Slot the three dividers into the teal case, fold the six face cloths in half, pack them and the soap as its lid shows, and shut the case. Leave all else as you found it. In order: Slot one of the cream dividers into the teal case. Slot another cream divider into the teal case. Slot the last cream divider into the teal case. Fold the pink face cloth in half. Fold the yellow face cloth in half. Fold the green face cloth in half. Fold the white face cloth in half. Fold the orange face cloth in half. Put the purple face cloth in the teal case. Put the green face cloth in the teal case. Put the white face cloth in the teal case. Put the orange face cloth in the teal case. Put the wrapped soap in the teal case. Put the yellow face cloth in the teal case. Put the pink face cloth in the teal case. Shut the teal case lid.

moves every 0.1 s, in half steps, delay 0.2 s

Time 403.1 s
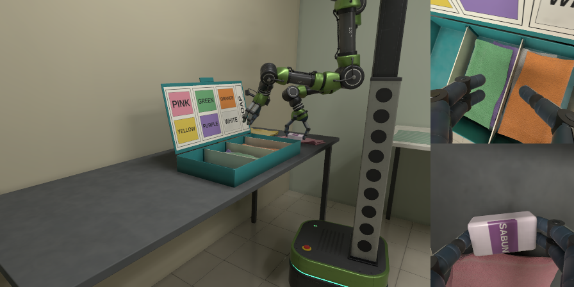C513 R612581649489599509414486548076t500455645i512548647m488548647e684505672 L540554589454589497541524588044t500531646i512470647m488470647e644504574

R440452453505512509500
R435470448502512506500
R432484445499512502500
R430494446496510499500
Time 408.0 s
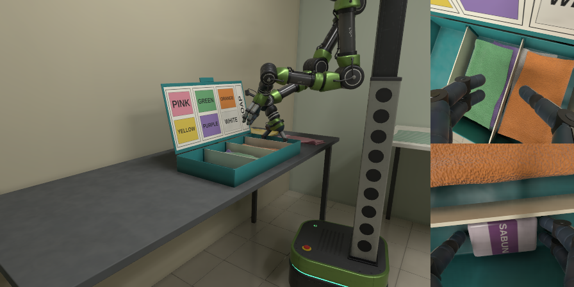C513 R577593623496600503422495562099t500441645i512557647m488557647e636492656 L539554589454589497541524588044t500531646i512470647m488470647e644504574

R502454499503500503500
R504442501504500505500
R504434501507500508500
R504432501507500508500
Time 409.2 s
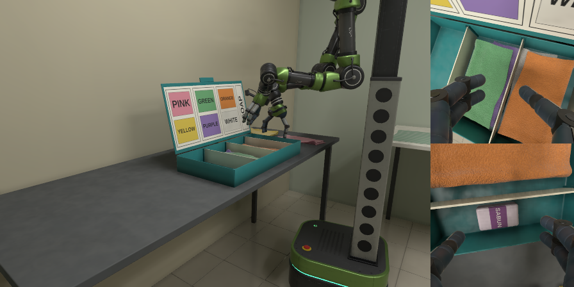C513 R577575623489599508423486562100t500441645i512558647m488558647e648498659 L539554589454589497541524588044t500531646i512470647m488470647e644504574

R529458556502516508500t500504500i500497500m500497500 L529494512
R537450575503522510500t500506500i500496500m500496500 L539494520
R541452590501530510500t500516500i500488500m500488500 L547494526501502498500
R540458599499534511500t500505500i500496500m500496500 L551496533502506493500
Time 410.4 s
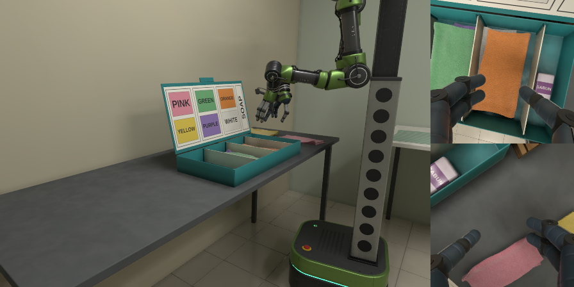C513 R590559663481597513468481593061t500461645i512540647m488540647e681505671 L560553605475596509558508581044t500531646i512470647m488470647e649503570

R515488608495540506500t500504500 L558498568503506489500
R512488611495538504500t500513498i500491499m500491499 L560498574
R509490614494538502500t500504500i500495500m500495500 L557500579
R507490615494536502500t500503500i500497500m500497500 L555500582
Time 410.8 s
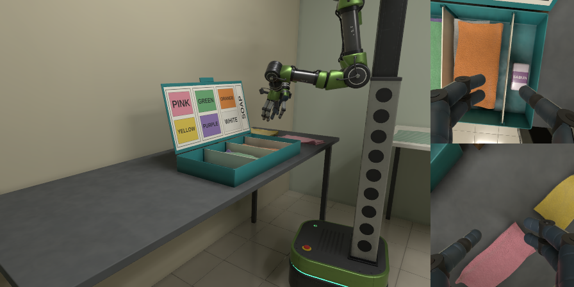C513 R592558679481597514489484598054t500465645i512536647m488536647e685505670 L569553615482598511562503578044t500531646i512470647m488470647e649503567

R503490616494536502500t500510498i500491499m500491499 L552500585
R499490617494534502500t500499500i500498500m500498500 L551500589
R497492616494534502500t500497501 L549500594502500499500
R493492617494532500500 L547502597
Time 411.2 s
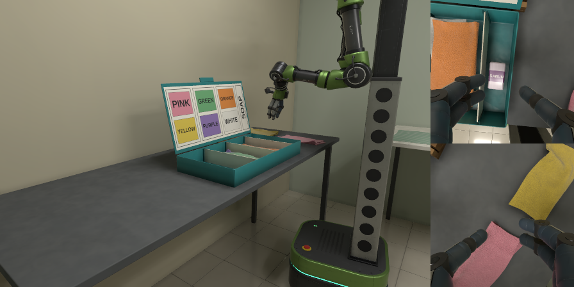C513 R593556702483598513514489598035t500475644i512527646m488527646e681505671 L579553632483598511562502579044t500531646i512470647m488470647e647502560

R490492614494532500500 L548502600
R487492610494530500500i500501500m500501500 L548502605
R483494603494528500500 L548502607501500498500
R480494596494524500500 L546502607
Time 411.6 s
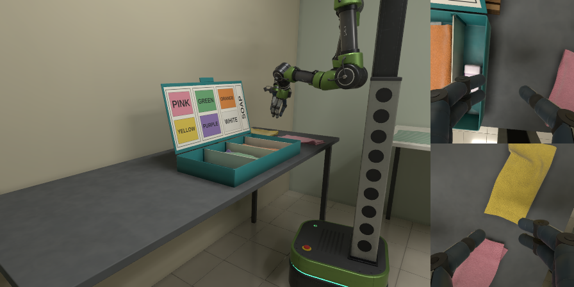C513 R591555722486598512532493594043t500469646i512529646m488529646e672504678 L588554649483598510562502579044t500531646i512470647m488470647e639504561

R476496587494522500500 L544502608
R473496577496520499500 L541500609500502500500
R470498567496518499500 L537500610499502498500
R471498563496516499500 L533500611
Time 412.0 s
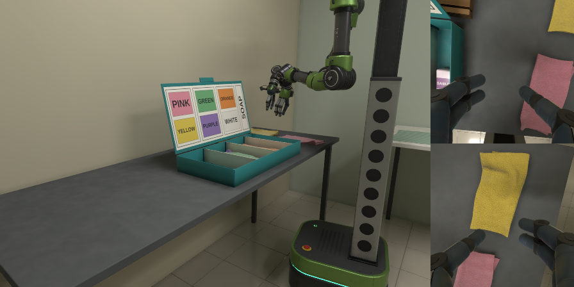C513 R587554738488599509545497589044t500469646i512530646m488530646e664502688 L595554668484598510562502578044t500531646i512470647m488470647e630505570

R471500559495514497500 L527502613
R473500556495514497500 L523502612499500496500
R472500552496512499500 L519502613
R473500550496512499500 L515502613499500496500
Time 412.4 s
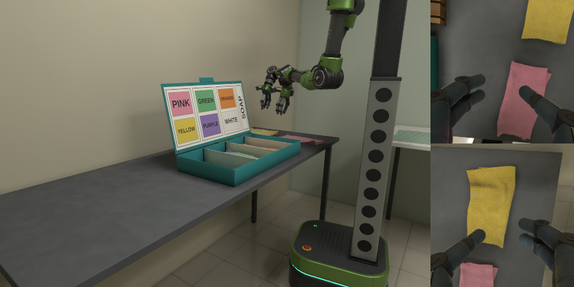C513 R582555749490599507553500585044t500469646i512530646m488530646e656498697 L600555688485598509562502578044t500531646i512470647m488470647e625504587

R472502546496510499500 L511502614499500496500
R471502542495510497500 L506502613499500496500
R472502538495508497500 L504502613499500496500
R471502536495508497500 L504502613499500496500
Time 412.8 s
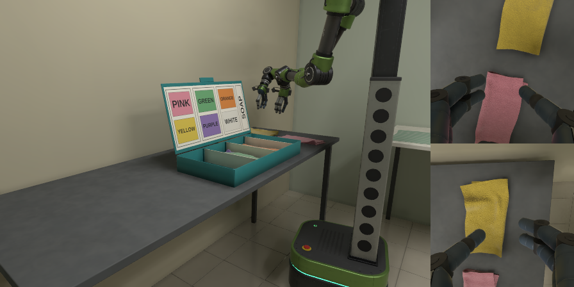C513 R577555757491600504559502581044t500469646i512530646m488530646e650493705 L602556708487599507562503578044t500531646i512470647m488470647e620499606

R470502534 L502500614499500496500
R470502532498504499500 L501500610499500496500
R476502524498504499500 L500500592
R482502516 L501500566499500498500
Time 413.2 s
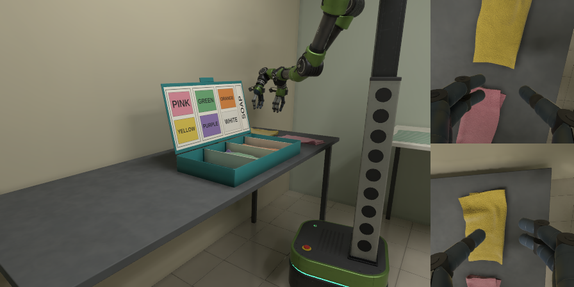C513 R572556764493600502562503579044t500469646i512530646m488530646e644487713 L602557728489599505562503578044t500531646i512470647m488470647e617487628

L500498535
R496496499500500500500 L502496514
L502496499502500499500
R501496496
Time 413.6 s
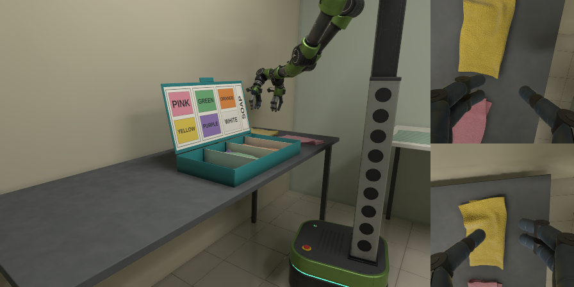C513 R569557767493600501563504578044t500469646i512530646m488530646e641483716 L602557738490599504562503578044t500531646i512470647m488470647e615477639

hold
hold
hold
hold
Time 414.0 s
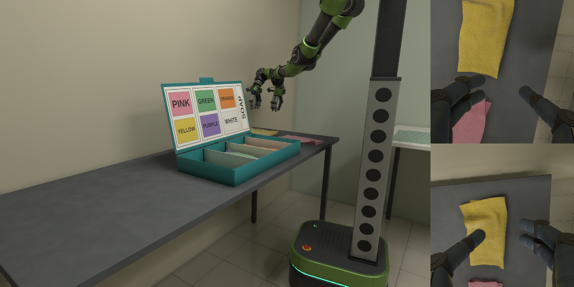C513 R569557766494600501563504578044t500469646i512530646m488530646e640483716 L602557738491599505562502578044t500531646i512470647m488470647e615477639

hold
L500496494
hold
hold
hold
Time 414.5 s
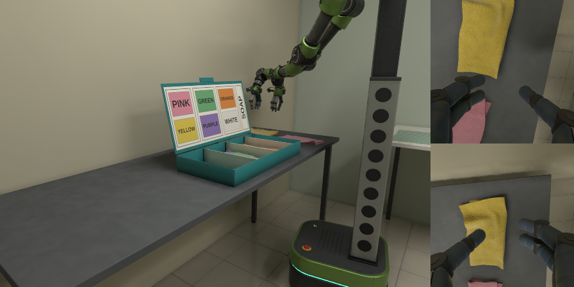C513 R569557766494600501563504578044t500469646i512530646m488530646e640483716 L602557737491599505562502578044t500531646i512470647m488470647e615478639

L501498498
R501504498e497504503 L501506498e497502505
R501518496e497516503 L501518498e497516505
R501536496e497532503 L501536496e497532505
R501550496e495540506 L501550498e498540507
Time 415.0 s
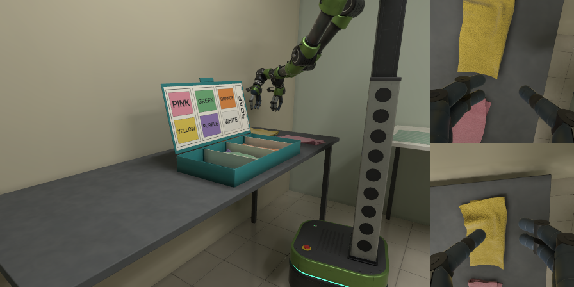C513 R569558766494600501563504578044t500469646i512530646m488530646e640484716 L602557737491599505562502578044t500531646i512470647m488470647e615479639

R501560498e494544508 L501560498e497542509
R501560498e493546506 L501560498e497544509
R501554498e495548506 L501556496e497546505
R501548498e497548503 L501550496e499548502
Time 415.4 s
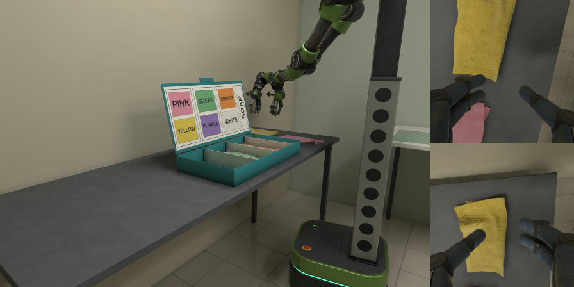C513 R569567766494600500563504578044t500469646i512530646m488530646e640492717 L602567738491599505562502578044t500531646i512470647m488470647e614486640

R501548498e497548503 L501550496e499548504
R501550498e497548505 L501550496e497548505
R501550498e497548505 L501550496e499548504
R501548498e497548503 L501548498e499548504
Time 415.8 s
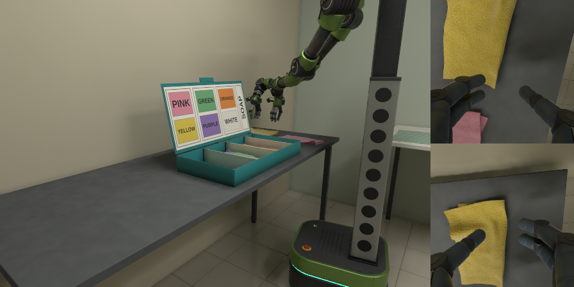C513 R569576766494600500563504578044t500469646i512530646m488530646e640501717 L602576737491599505562502578044t500531646i512470647m488470647e614495640

R501546498e497548503 L501546498e499550502
R501538498e498552501 L501538498e499554498
R501524498e498538501 L501524496e499540498
R501508496
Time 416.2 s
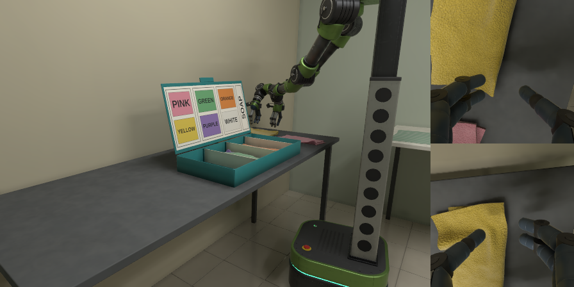C513 R569585766494600500563504578044t500469646i512530646m488530646e640511717 L602585738491599505562502578044t500531646i512470647m488470647e614505639

hold
hold
hold
L501498498
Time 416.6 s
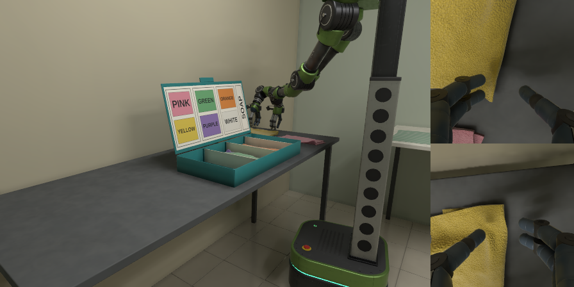C513 R569587766494600501563504578044t500469646i512530646m488530646e640514716 L602587737491599505562502578044t500531646i512470647m488470647e615508639

hold
R502502499 L498502494
R500508500503500497500 L495506489499500498500
R498516501 L492516486
R498522499 L492524486
R498526501 L492530488499500498500
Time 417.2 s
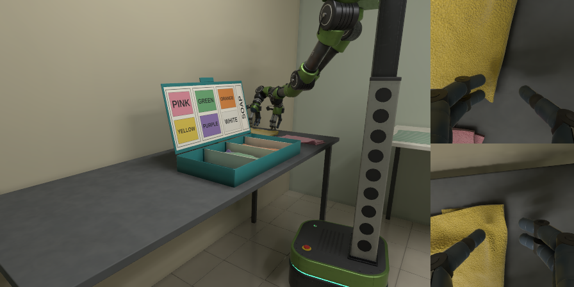C513 R569589767494600501563503578044t500469646i512530646m488530646e640513717 L602588737491599505562502578044t500531646i512470647m488470647e614508639

R502528499 L496530493
R501524498 L500524494
R503516497 L501518496
R501508498
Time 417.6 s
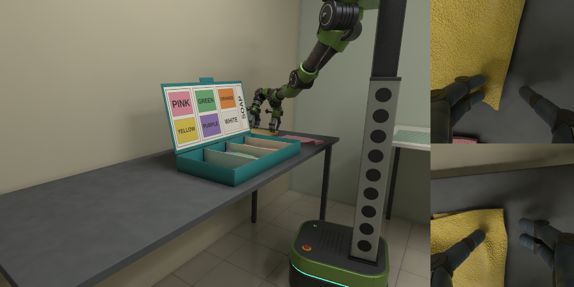C513 R569593767495600502563502578044t500469646i512530646m488530646e638511719 L600593735492600504562502578044t500531646i512470647m488470647e613506641

hold
L501506496i500501500
Rt500501500i500499500 Lt500499500i500501500
Rt500503500i500498500m500498500 Lt500497499i500503499m500502500
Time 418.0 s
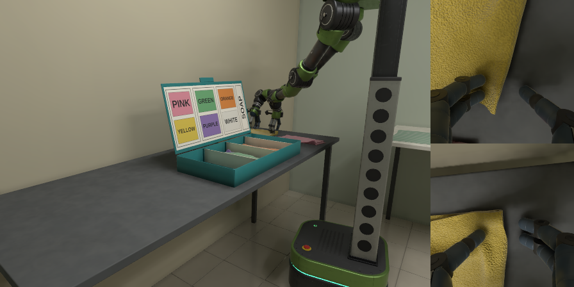C513 R569595767495600502563502578043t500469645i512530646m488530646e637510719 L600594735492600504562502578044t500531646i512470647m488470646e613504642

Rt500509498i500494499m500494499 Lt500490497i500507498m500506499
Rt500504499i500497499m500497499 Lt500497499i500503499m500502500
Rt500511498i500493499m500493499 Lt500492498i500507499m500507499
Rt500502500i500499500m500499500 L503504497t500501501i500500501m500500501
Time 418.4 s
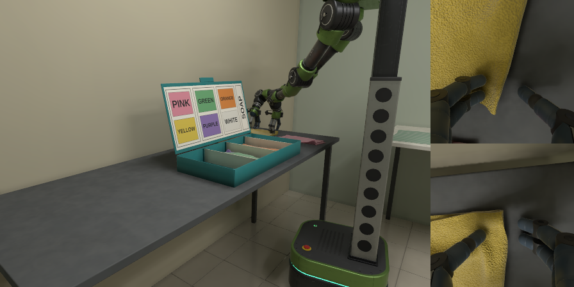C513 R569595767494600502563502578038t500472645i512526646m488527646e637510719 L600595735492600504562502578036t500525644i512473646m488471645e612504642

Rt500509498i500494499m500494499 Lt500493499i500506499m500506500
Rt500498501i500503501m500502501 Lt500503502i500499501m500498502
Ri500502501m500502501 Lt500495499i500505499m500505500
Rt500499501i500501501m500501501 Lt500504502i500502501m500498501
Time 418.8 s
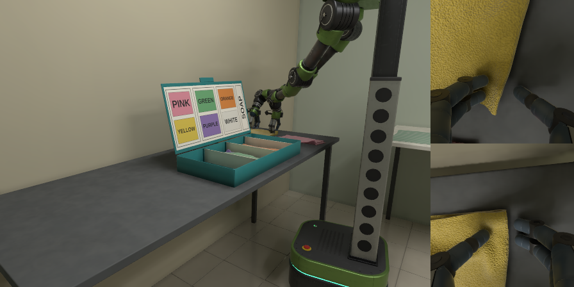C513 R568595767495600502563502578029t500476644i512522645m488522645e637510719 L600595735492600504562502578032t500522644i512474646m488471645e612504642

Rt500505499i500496499m500496499 Lt500494499i500506499m500506500
Rt500502500i500498500m500498500 Lt500487496i500512497m500513498
Rt500508498i500494499m500494499 Lt500502501i500502500m500504501
Rt500502500i500499500m500499500 Lt500500501i500501500m500503500
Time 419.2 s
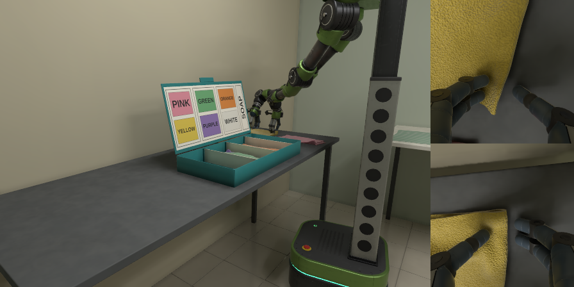C513 R569595767495600502563502578030t500476645i512522646m488522646e637510719 L600595735492600504562502578030t500520644i512476646m488471646e612504642

Rt500510497i500493498m500493498 Lt500507503i500497502m500503501
Rt500499501i500501501m500501501 Lt500499500i500500501m500502500
Rt500509497i500493498m500493498 Lt500490496i500507498m500509498
Rt500518493i500486495m500486495 Lt500495499i500503500m500504500
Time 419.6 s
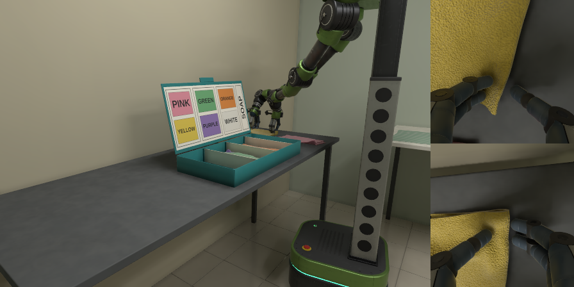C513 R569595767495600502563502578021t500480644i512518645m488518645e637510719 L600594735492600504562502578027t500519645i512479646m488471646e613504642

Rt500520491i500484494m500484494 Lt500488495i500510497m500512498
Rt500512495i500490497m500490497 Lt500500501i500502500m500504500
Rt500503500i500497500m500497500 Lt500493498i500508498m500510499
Rt500501501i500499501m500499501 Lt500502501i500501500m500504500
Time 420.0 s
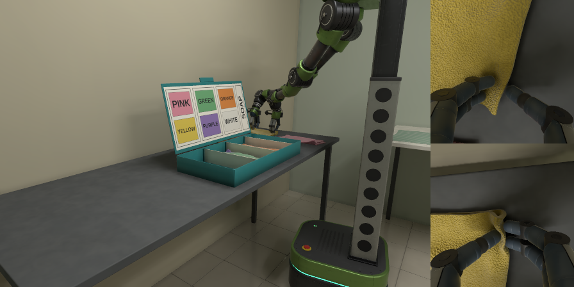C513 R569595767495600502563502578001t500491640i512509642m488509642e637510719 L600595735492600504562502578014t500510642i512485645m488472645e612504642

Rt500499502i500501501m500500501 Lt500492497i500508498m500511498
Rt500498502i500501501m500501501 Lt500487494i500512496m500517497
Rt500497502i500502501m500501501 Lt500490495i500510496m500515497
Ri500501501m500500501 Lt500488494i500513495m500516496
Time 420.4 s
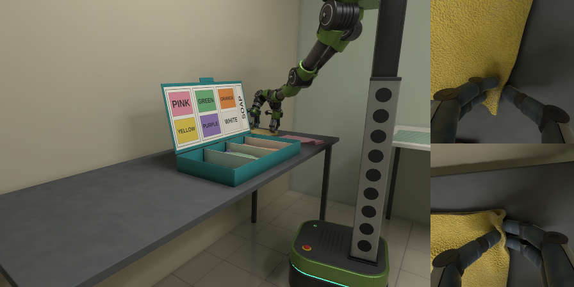C513 R569595767495600502563502578003t500490642i512510644m488511644e637510719 L600595735492600504562502578008t500506641i512488644m488474645e612504642

Rt500497502m500500501 Lt500491496i500512496m500512497
Rt500502500i500496499m500496499 Lt500486493i500516494m500514496
Rt500508497i500491497m500491497
Rt500517491i500485493m500485493 Lt500483490i500520492m500516495
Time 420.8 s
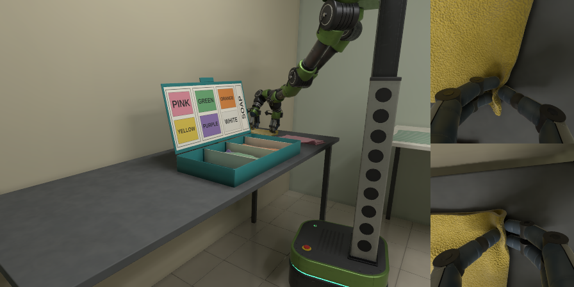C513 R569595767495600502563502578004t500489643i512511645m488511645e637510719 L600595735492600504562502578001t500503640i512488645m488482644e612504642

Rt500522487i500481491m500481490 Lt500482489i500521491m500516494
Rm500481491 Lm500517494
Rt500521488 Lt500481488i500521490
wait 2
L503500497
R501492498e497486503 L503492497e499486504
R501476498e497472503 L503480497e499472504
R501458498e497458503 L503460497e499458502
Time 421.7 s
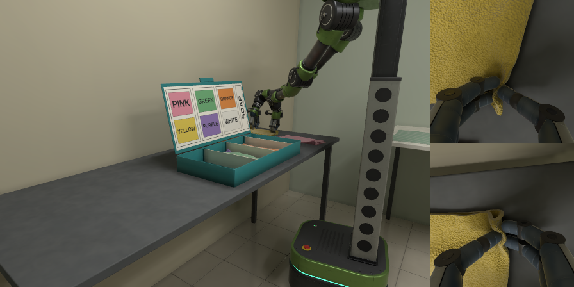C513 R569595767495600502563502578000t500491642i512508644m488508644e637510719 L600595735492600504562502578000t500503640i512489645m488484644e612504642

R501442496e498450501 L503442495e501456496
R501432496e499448498 L502432493e502456493
R501434496e498446501 L502436493e499450498
R501442496e497444503 L503442495e499444502
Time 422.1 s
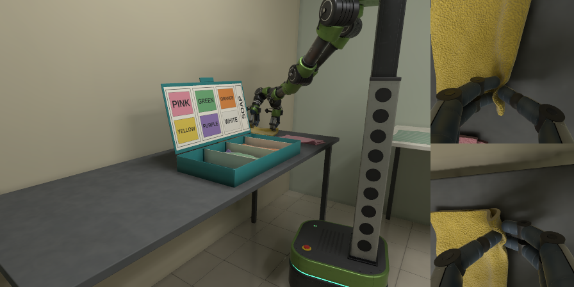C513 R569588767495600502563502578000t500491642i512508644m488508644e638503718 L600588736492600504562502578000t500503640i512489645m488485644e613498641

R501448498e495442506 L501448498e498440507
R501446498e495442506 L501446498e497442505
R501444498e495442506 L501446498e497442505
R501446498e495442506 L501446496e497442505
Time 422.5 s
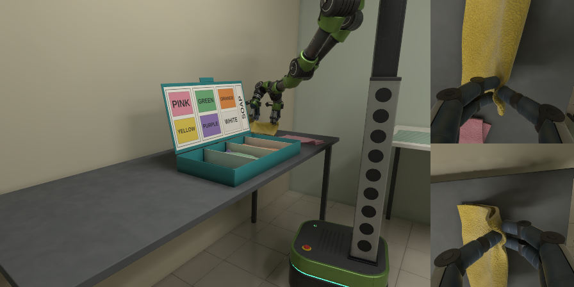C513 R569578767495600502563502578000t500491642i512508644m488508644e638494718 L601578735492600504562502578000t500503640i512489645m488485644e613489641

R501448498e495442506 L501446496e497442505
R501450498e493442506 L501450496e498440507
R501458498e492438509 L501458496e496432514
R501474498e492452509 Le496446516
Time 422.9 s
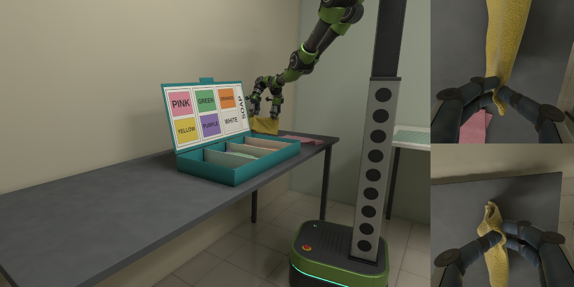C513 R569569767495600502563502578000t500491642i512508644m488508644e638485718 L601569735492600504562502578000t500503640i512489645m488485644e613480641

hold
hold
hold
hold
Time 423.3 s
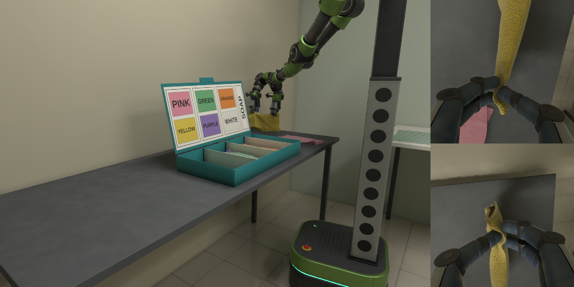C513 R569566767495600502563502578000t500491642i512508644m488508644e637480719 L601566735492600504562502578000t500503640i512489645m488485644e612474642

R503496495
hold
hold
hold
